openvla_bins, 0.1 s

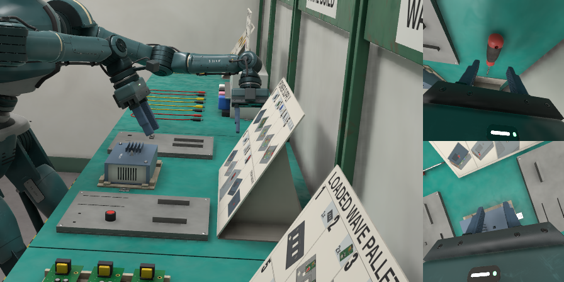R -148 -32 1447, 44 88 17, -16 26 -95, 42. L 114 -36 1759, -2 97 -23, 100 1 -3, 60. Base. Camera 508, 5 -96 -27

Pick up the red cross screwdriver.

128 128 128 128 128 128 96 128 129 128 128 126 129 139 128 128 128
